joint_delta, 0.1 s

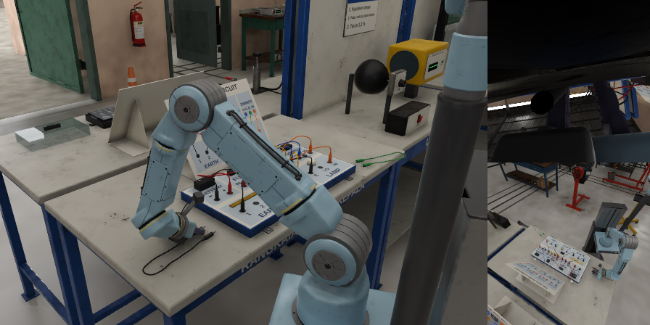R joints 13 47 8 117 -88 76 -37, 443 -197 -16, -32 -74 -60, 92 -39 -1, 23. Torso joints 515. Base. Camera 55 708 666, 25 -87 -43, -96 -28 0

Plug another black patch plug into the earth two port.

R502500502500503498497477
